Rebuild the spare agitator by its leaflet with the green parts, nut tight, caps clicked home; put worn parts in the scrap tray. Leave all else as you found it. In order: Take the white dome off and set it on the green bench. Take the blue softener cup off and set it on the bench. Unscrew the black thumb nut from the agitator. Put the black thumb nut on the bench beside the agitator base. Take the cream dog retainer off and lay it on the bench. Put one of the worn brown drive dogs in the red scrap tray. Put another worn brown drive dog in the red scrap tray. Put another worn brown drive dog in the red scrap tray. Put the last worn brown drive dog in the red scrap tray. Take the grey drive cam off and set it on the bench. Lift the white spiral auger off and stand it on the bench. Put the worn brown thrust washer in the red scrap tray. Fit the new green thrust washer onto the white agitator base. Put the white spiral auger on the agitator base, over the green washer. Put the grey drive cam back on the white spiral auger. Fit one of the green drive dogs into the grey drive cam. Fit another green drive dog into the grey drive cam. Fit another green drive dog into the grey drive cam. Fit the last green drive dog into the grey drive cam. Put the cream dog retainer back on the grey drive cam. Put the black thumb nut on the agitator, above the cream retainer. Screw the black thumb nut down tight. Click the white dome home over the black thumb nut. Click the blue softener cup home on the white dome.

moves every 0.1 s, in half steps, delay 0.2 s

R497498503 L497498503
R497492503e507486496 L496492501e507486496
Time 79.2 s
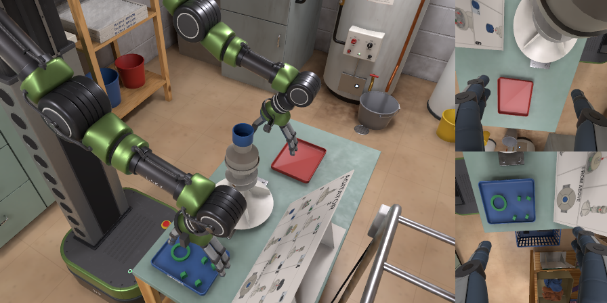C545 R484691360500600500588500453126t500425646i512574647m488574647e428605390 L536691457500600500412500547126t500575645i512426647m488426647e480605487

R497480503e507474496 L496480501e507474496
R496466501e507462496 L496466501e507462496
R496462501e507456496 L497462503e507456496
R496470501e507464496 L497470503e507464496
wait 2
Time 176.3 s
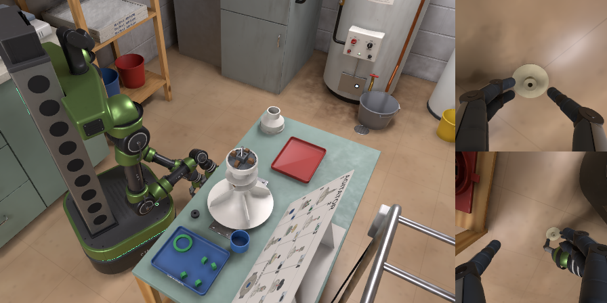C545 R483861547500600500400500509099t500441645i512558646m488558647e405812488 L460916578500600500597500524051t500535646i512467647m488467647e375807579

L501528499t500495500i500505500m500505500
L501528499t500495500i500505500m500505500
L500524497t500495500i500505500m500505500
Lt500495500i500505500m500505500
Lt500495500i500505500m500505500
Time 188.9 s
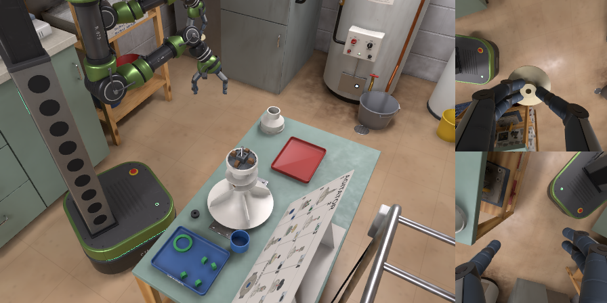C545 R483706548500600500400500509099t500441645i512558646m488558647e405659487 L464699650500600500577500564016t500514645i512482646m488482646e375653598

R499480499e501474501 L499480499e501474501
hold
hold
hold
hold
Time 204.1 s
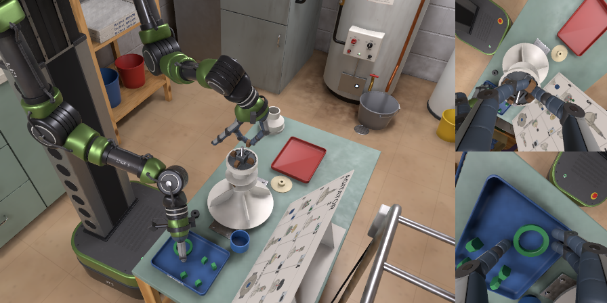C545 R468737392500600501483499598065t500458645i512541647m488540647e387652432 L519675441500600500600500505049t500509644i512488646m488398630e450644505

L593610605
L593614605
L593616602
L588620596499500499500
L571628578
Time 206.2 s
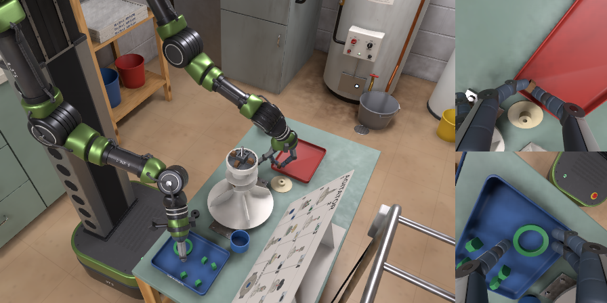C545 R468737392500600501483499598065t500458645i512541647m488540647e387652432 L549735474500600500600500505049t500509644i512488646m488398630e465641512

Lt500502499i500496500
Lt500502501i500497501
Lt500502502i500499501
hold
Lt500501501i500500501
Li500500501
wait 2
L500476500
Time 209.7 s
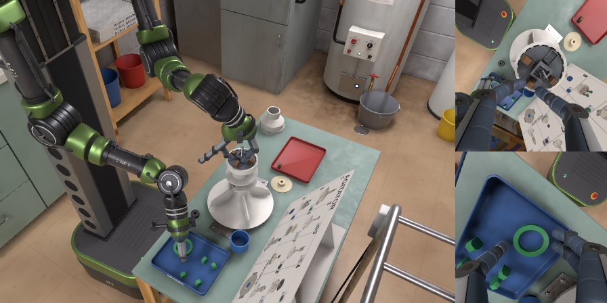C545 R468737392500600501483499598065t500458645i512541647m488540647e387652432 L509679426500600500600500505058t500515645i512483647m488398630e448642498

hold
hold
Lt500495500i500503501
Lt500493499i500507498
Lt500493498
Lt500493498i500507498
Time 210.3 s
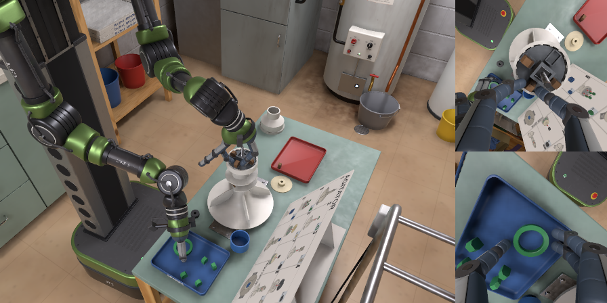C545 R468737392500600501483499598065t500458645i512541647m488540647e387652432 L509682426500600500600500505057t500515645i512484647m488398630e448642498

Lt500492497i500507498
Lt500491496i500507497
hold
hold
Lt500495498
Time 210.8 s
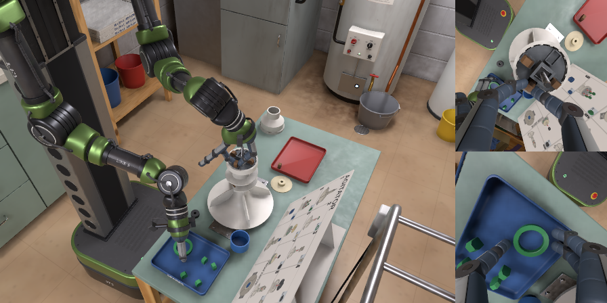C545 R468737392500600501483499598065t500458645i512541647m488540647e387652432 L509682426500600500600500505048t500508644i512487647m488398630e448642498

Li500509497
hold
hold
L499484501
L499470501
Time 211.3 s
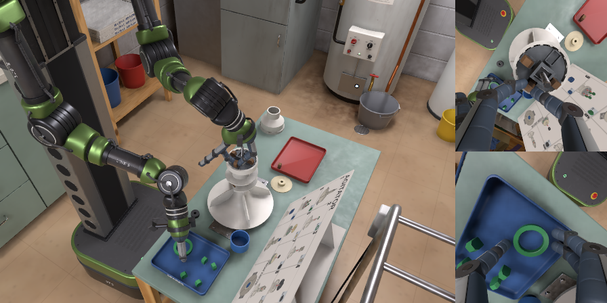C545 R468737392500600501483499598065t500458645i512541647m488540647e387652432 L509682426500600500600500505048t500507644i512486646m488398630e448642498

L499448501
L497430503
L498406504
L502390509
L516406523
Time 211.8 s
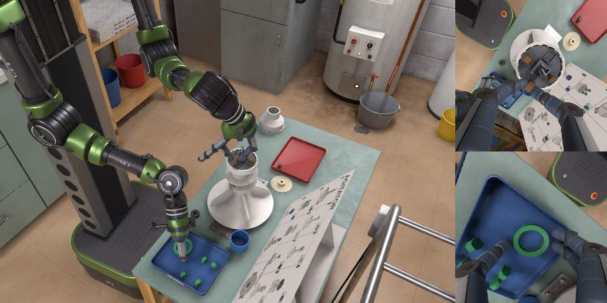C545 R468737392500600501483499598065t500458645i512541647m488540647e387652432 L509675426500600500600500505048t500507644i512486646m488398630e449641497

L531442540
L550500563
L566546581
L575582594
L579598601
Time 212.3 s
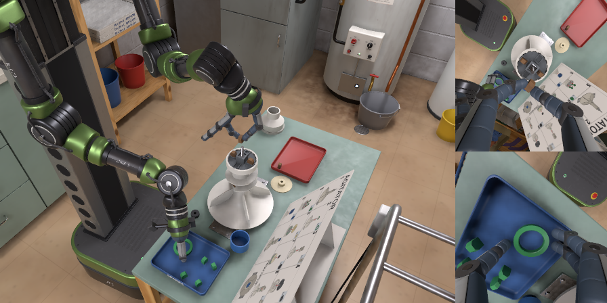C545 R468737392500600501483499598065t500458645i512541647m488540647e387652432 L513660431500600500600500505048t500507644i512486646m488398630e452640496

L580606603
L580606603
L579606601
L579606601
L580608603
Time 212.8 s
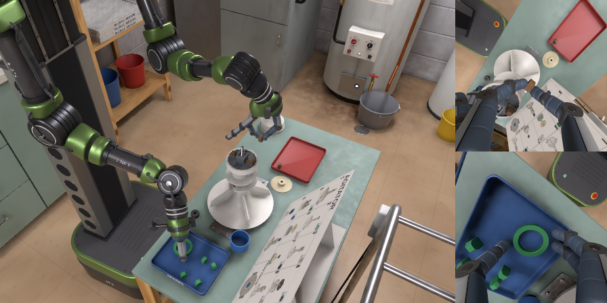C545 R468737392500600501483499598065t500458645i512541647m488540647e387652432 L527677448499600500600501505048t500507644i512486646m488398630e453644508

L579608601
L575612597
L567614585
L551624565
L533630543
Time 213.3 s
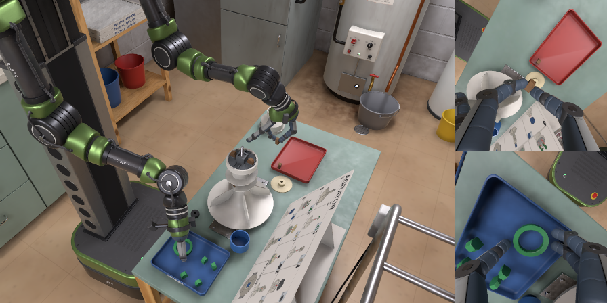C545 R468737392500600501483499599065t500458645i512541647m488540647e387652432 L544699468499600500600501505048t500507644i512486646m488398630e456645516

L516622523
L505606509
L500578503
L497554500
L497536500
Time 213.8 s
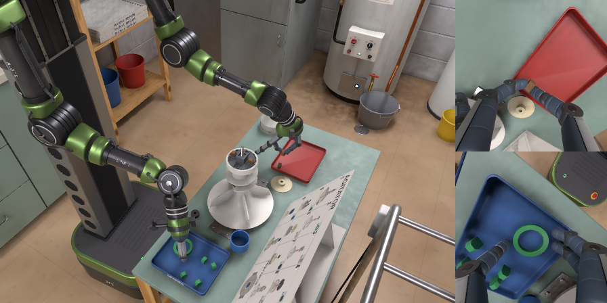C545 R468737392500600501483499599065t500458645i512541647m488540647e387652432 L553726479499600500600501505048t500507644i512486647m488398630e463643516

L497526500
L497516500
hold
L499502501
hold
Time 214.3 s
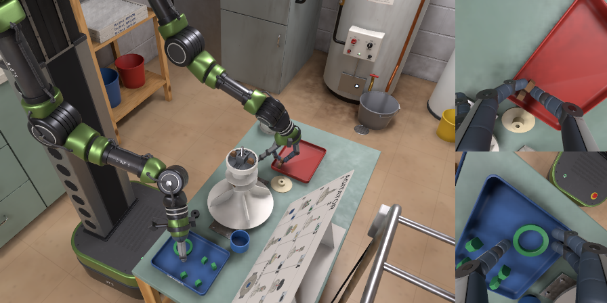C545 R468737392500600501483499598065t500458645i512541647m488540647e387652432 L553735479500600500600500505048t500507644i512486647m488398630e466641514

hold
hold
Lt500506501i500497500m500498498
hold
Lt500506501
Lt500507501
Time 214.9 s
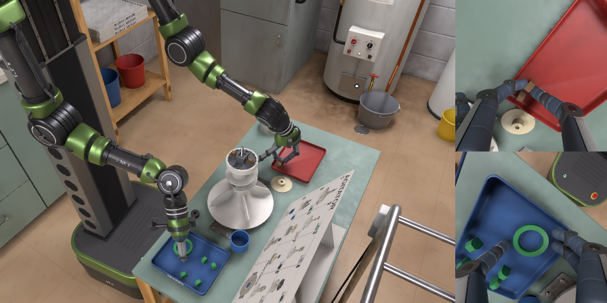C545 R468737392500600501483499599065t500458645i512541647m488540647e387652432 L553735479500600500600500505049t500508644i512486647m488398630e466640514

Lt500506501
Lt500503501
Lt500500501
Lt500499500
hold
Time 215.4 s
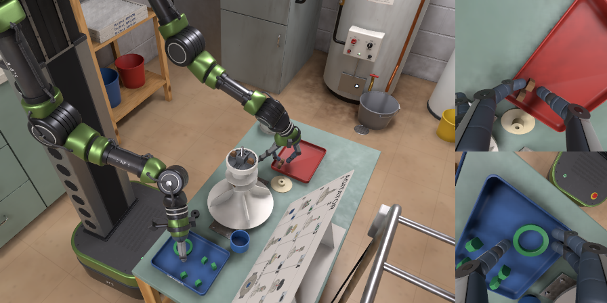C545 R468737392500600501483499599065t500458645i512541647m488540647e387652432 L553735479500600500600500505060t500517645i512483647m488398630e466640514

Lt500499500
Lt500499500
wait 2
L500476500
L497454500
L483430494
L464418484
L435404470
L413394458
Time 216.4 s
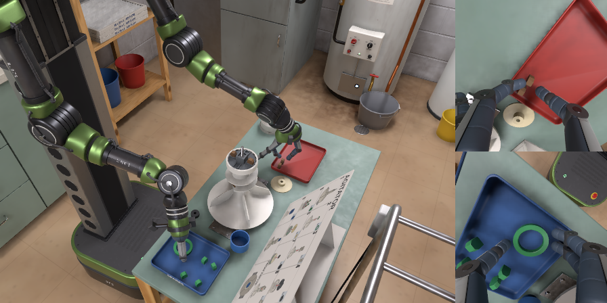C545 R468737392500600501483499598065t500458645i512541647m488540647e387652432 L553731479500600500600500505058t500516646i512483647m488398630e463642515

L398386447
L395382441
L401382433
L410382425
L425380414500498503500
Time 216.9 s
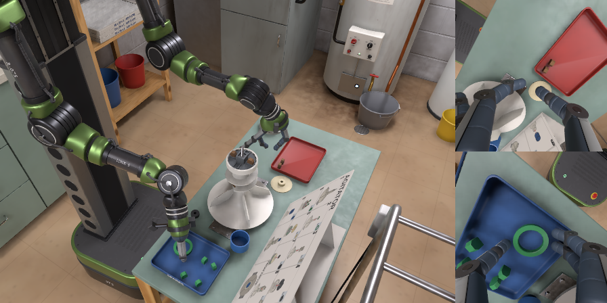C545 R468737392500600501483499599065t500458645i512541647m488540647e387652432 L537709470501600500600499505058t500516646i512483647m488398630e448648519

L438380405
L452380394
L464380387
L471382385500498500500
L477392391
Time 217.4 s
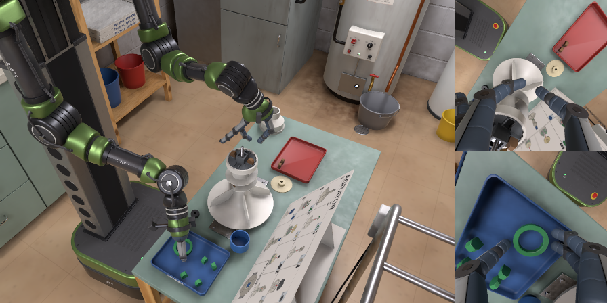C545 R468737392500600501483499598065t500458645i512541647m488540647e387652432 L522685453500600500600500506058t500516646i512483647m488398630e446647514

L483424413
L486460440
L493486469
L496496487
hold
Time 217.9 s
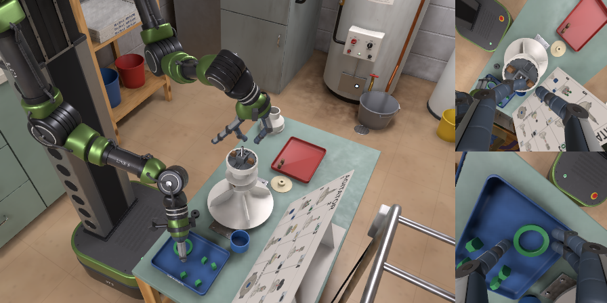C545 R468737392500600501483499598065t500458645i512541647m488540647e387652432 L518667433500600500600500507058t500516646i512483647m488398630e453641498

hold
Lt500502500i500489500m500502501
Li500483502m500509507
Li500478503m500515511
Li500477502m500507506
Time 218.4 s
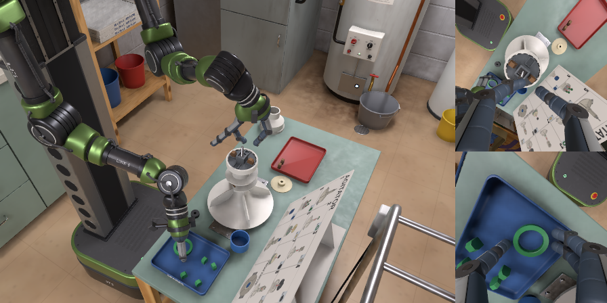C545 R468737392500600501483499598065t500458645i512541647m488540647e387652432 L518667431500600500600500507059t500516646i512481647m488399631e453640497

Li500477500m500514508
Li500477498m500522511
Li500477496m500523510
Li500477494m500523508
Li500478492m500517505
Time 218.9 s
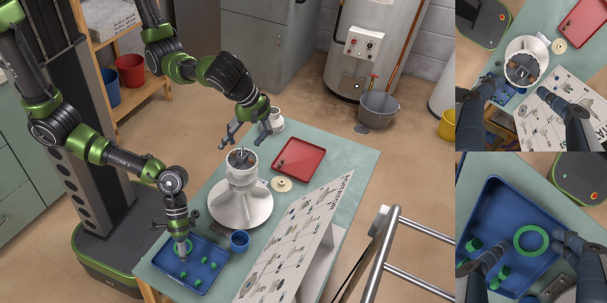C545 R468737392500600501483499599065t500458645i512541647m488540647e387652432 L518667431500600500600500507066t500518646i512450649m488418644e453640497

Li500479491m500507502
Li500484493
Li500488495
Li500491495m500500499
Li500491495m500501500
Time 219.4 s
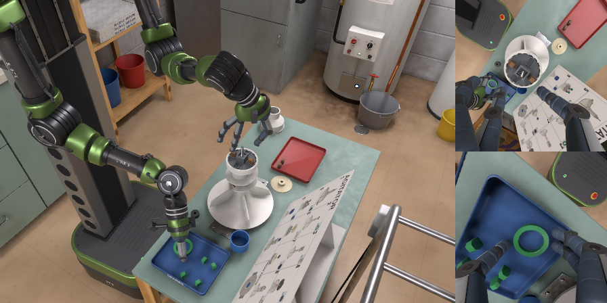C545 R468737392500600501483499598065t500458645i512541647m488540647e387652432 L518667431500600500600500507069t500518646i512414639m488449656e453640497

Li500493496m500491497
Li500493495m500504500
Li500495496m500511501
Lm500515502
Lm500512500
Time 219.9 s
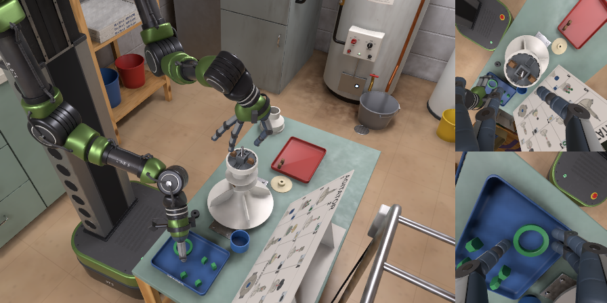C545 R468737392500600501483499598065t500458645i512541647m488540647e387652432 L518667431500600500600500507077t500518646i512401632m488445655e453640497

Li500499499m500508500
Lm500506499
Lm500506499
Lm500506499
Lm500506498
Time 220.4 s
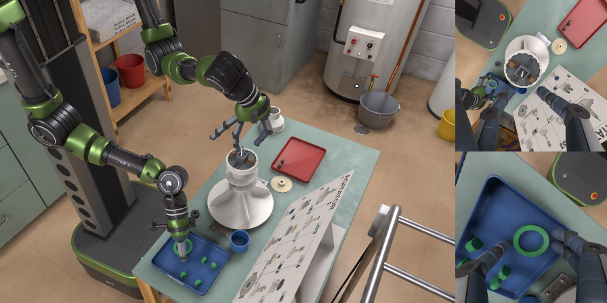C545 R468737392500600501483499598065t500458645i512541647m488540647e387652432 L518667431500600500600500507070t500518646i512397628m488464656e453640497

Lm500506498
Lm500506498
Lm500506497
Lm500506497
Lm500500497
Lm500507497
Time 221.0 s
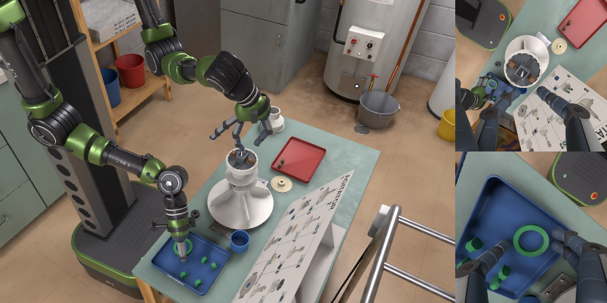C545 R468737392500600501483499598065t500458645i512541647m488540647e387652432 L518667431500600500600500507065t500518646i512397628m488474653e453640497

Lm500507497
hold
hold
Lm500501499
hold
hold
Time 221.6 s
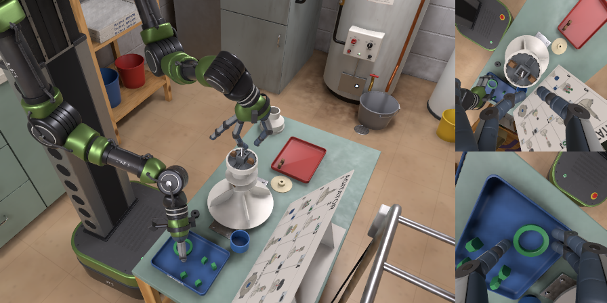C545 R468737392500600501483499598065t500458645i512541647m488540647e387652432 L518667431500600500600500507059t500518646i512397628m488486647e453640497

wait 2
L499508501500488500500
L499516501500474500500
L499528501500458500500
L499534501500448500500
L499536501500450500500
L500536503500458500500
L500536503500472500500
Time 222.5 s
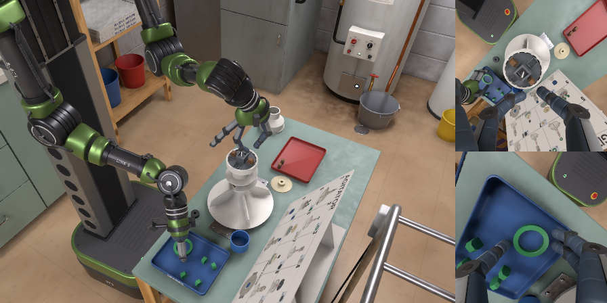C545 R468737392500600501483499599065t500458645i512541647m488540647e387652432 L518670431500600500598500522059t500518646i512397628m488485647e453639495

L500536503500484500500
L499536501500492500500
L499536501
L497528503
hold
